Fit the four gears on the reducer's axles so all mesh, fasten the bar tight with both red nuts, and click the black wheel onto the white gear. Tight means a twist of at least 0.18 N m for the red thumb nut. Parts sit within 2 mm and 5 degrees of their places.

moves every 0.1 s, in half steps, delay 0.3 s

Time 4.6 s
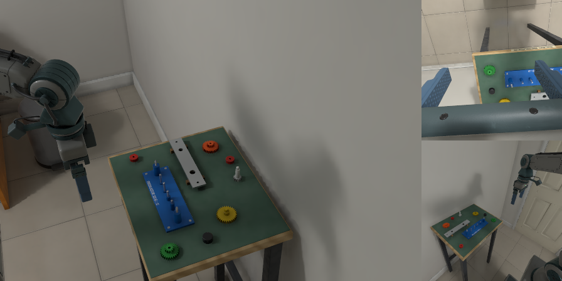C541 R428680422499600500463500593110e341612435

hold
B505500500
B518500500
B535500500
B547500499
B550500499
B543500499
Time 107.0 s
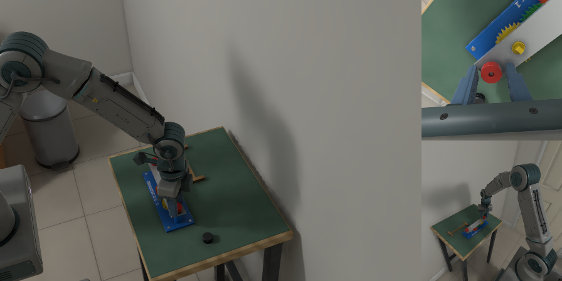C541 R470742455500600500515500599036e402628454

R499498498500382500500
R500500500498384501500
R500500500498384501500
R500500500500384500500
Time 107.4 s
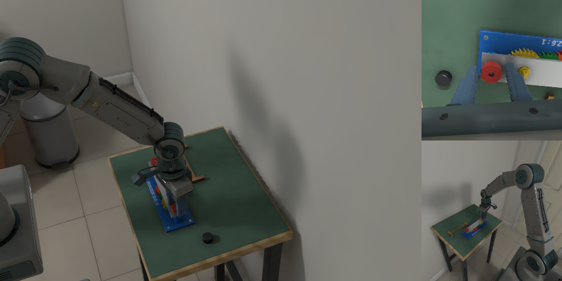C541 R470742456500600500429500570036e402628445

R500500497500384500500
R500500497500384500500
R501500502500384500500
R500500500500386500500
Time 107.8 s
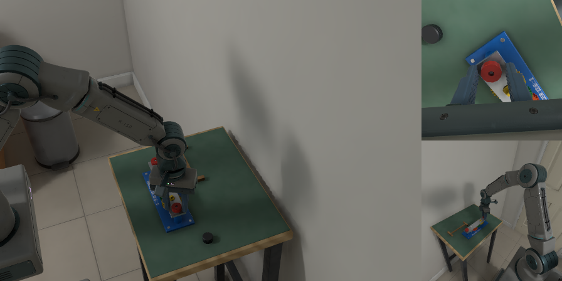C541 R470742455500600500400500495036e403629439

R500500500500398500500
R500500500500416500500
R500500500500444500500
R500500500500470500500
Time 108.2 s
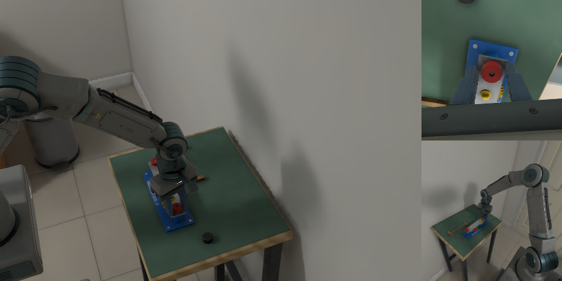C541 R470742455500600500436500423036e404630432

R498500501500488500500
hold
hold
R502500499500500500464
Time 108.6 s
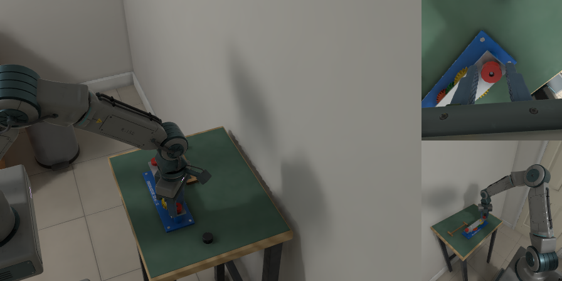C541 R470742455500600500467500406036e405631429

hold
hold
hold
hold
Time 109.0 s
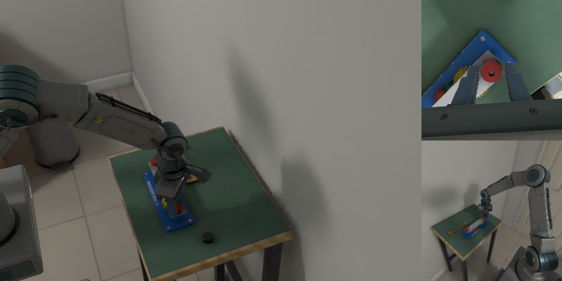C541 R470742455500600500468500405026e405631429

hold
R500500500500546500500
R500500500500592500500
R500500500500616500500
R500500500500618500500
R500500500500618500500
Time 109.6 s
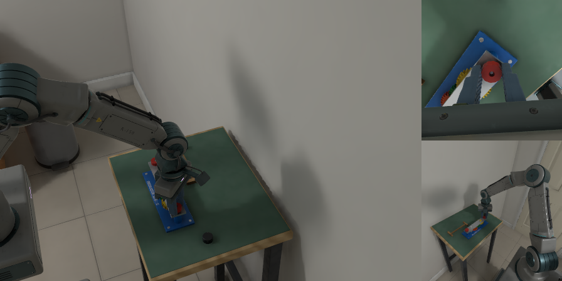C541 R470742455500600500440500420026e404630432

R500500500502616499500
R500500500502616499500
R500500500500616500500
R500500500500616500500
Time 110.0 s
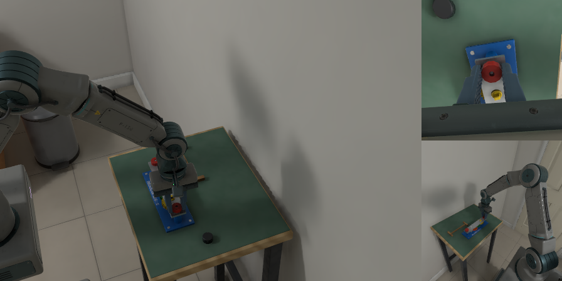C541 R470742455500600500400500491026e403629440

R500500500500616500500
R500500500500618500500
R500500500500618500500
R500500500500616500500
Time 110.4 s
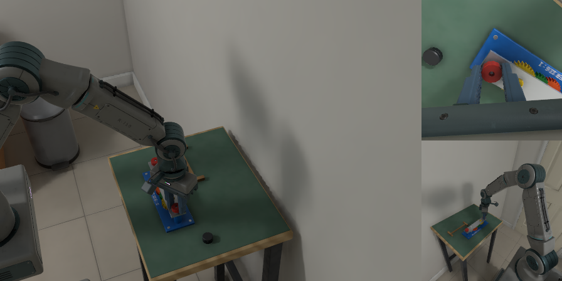C541 R470742455500600500426500568026e403628446

R500500500500616500500
R500500500500616500500
R498500501500616500500
R498500501500616500500
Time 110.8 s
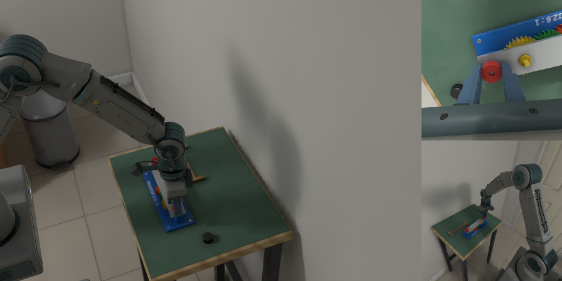C541 R471742455500600500501500600026e402628453

R498500501502618499500
R498502501502618499500
R498502501500616500500
R498502501500616500500
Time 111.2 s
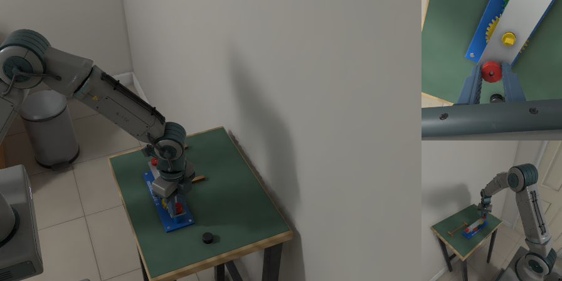C541 R471742455500600500567500574026e402628458

R498502501500616500500
R498502501500616500500
R498502501502616499500
R498502501500618500500
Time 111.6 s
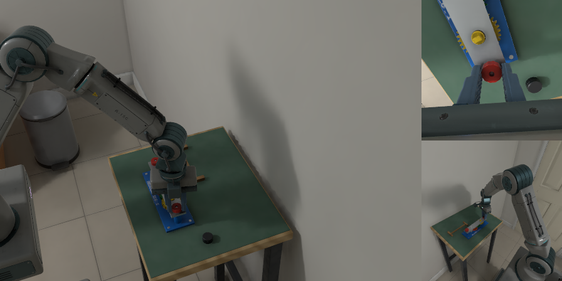C541 R470742455500600500599500489026e401630467

R498502501500614500500
R498502501500602500500
R498502501500584500500
R498502501500556500500
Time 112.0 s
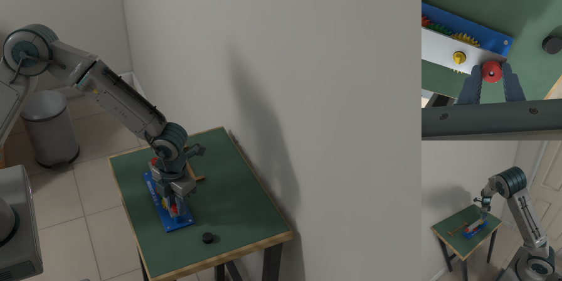C541 R470742455500600500559500419026e401633475

R498502501500532500510
hold
hold
R502500499500500500500
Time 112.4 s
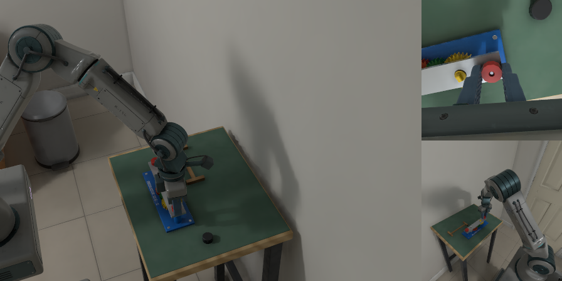C541 R470742455500600500518500402031e401635479

R502500499500492500500
R500500500500454500500
R499500498500412500500
R499498498500388500500
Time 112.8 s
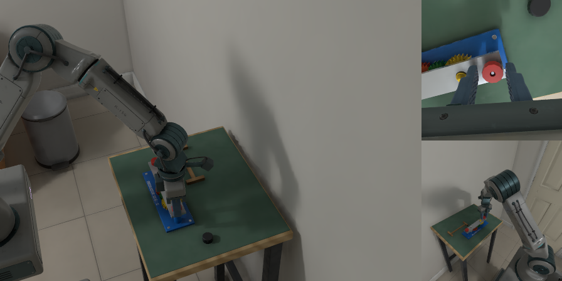C541 R470743456500600500519500402036e401635480

R500498500500384500500
R500500500500384500500
R502500499500384500500
R502500499500382500500
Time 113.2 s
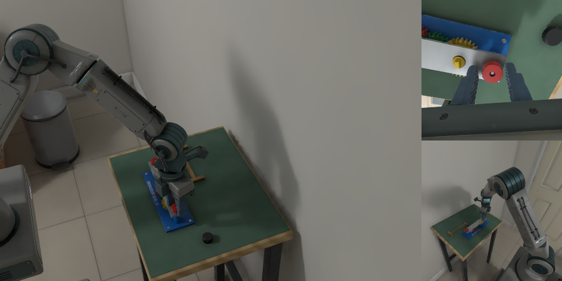C541 R470743455500600500578500438036e401632472

R500498500500382500500
R500498500500384500500
R500500500500384500500
R500500500500384500500
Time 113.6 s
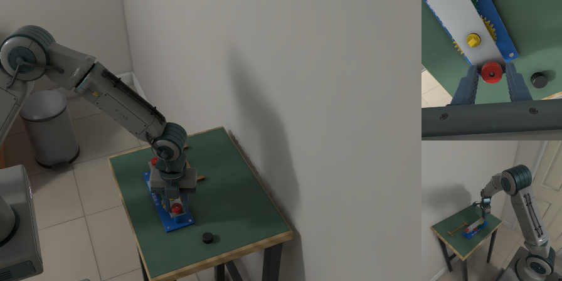C541 R470743455500600500599500517036e401630465

R500500500500384500500
R500500500500384500500
R500500500500384500500
R500500500500384500500
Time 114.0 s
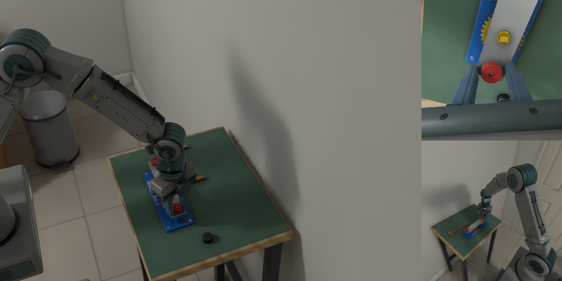C541 R470743455500600500554500584036e402628458

R500500500500384500500
R500500500500384500500
R500500500499384498500
R499500498499384498500
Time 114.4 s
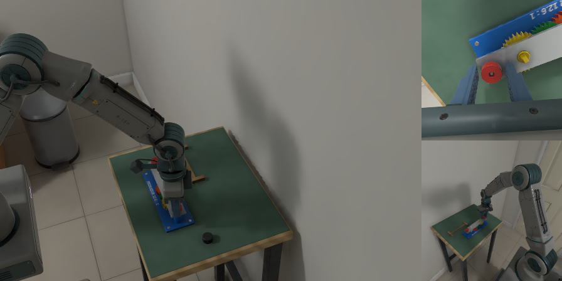C541 R470743455500600500484500599036e402628453

R499498498498384501500
R500500500498384501500e506504461
R500500500500384500500
R500500500500384500500
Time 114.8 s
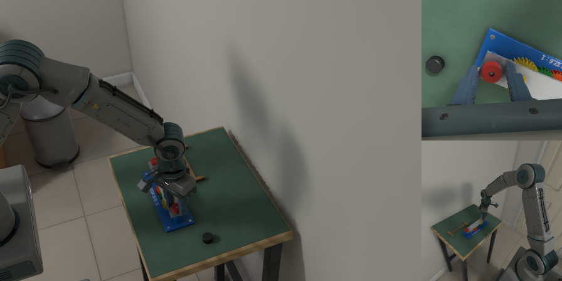C541 R470743455500600500416500555036e403628446

R500500500500384500500
R500500500500384500500
R500500500500386500500
R500500500500398500500
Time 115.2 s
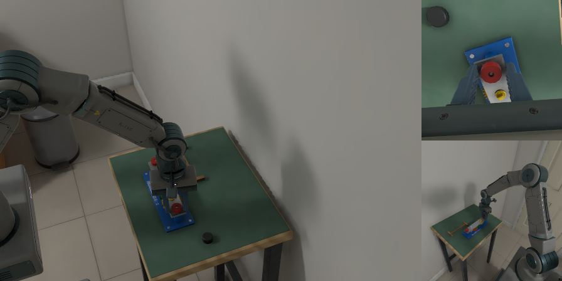C541 R470743455500600500406500465036e404629437

R500500500500416500500
R500500500500444500500
R500500500500468500500
hold
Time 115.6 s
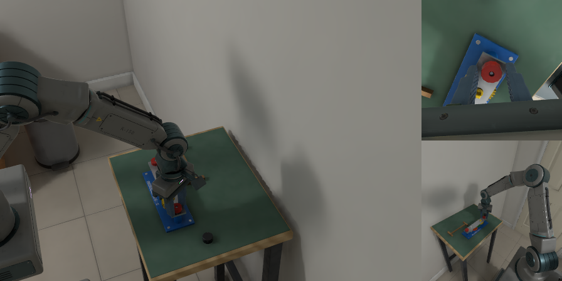C541 R470743455500600500448500415036e405631431

hold
R498500501500500500500
R500500500500500500465
R500500500
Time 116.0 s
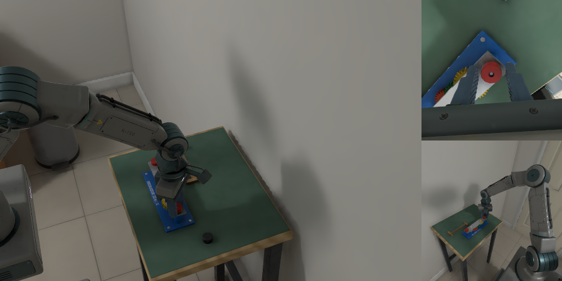C541 R470742455500600500467500406036e405631429

hold
hold
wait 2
R500500500500546500500
R500500500500592500500
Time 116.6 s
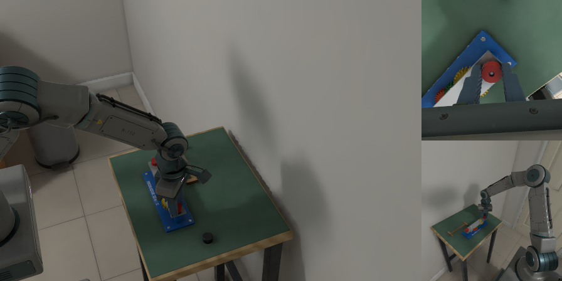C541 R470743455500600500467500406026e405631429

R500500500500616500500
R500500500500616500500
R500500500502616499500
R500500500502616499500
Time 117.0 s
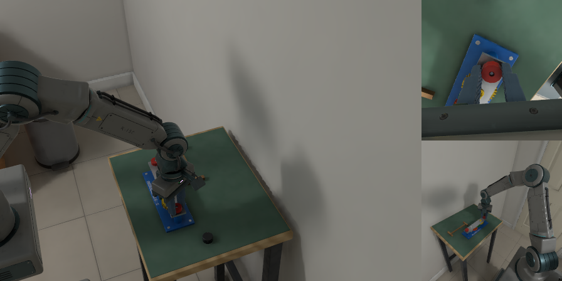C541 R470743455500600500424499435026e404630434

R500500500502618499500
R500500500500618500500
R500500500500616500500
R500500500500616500500
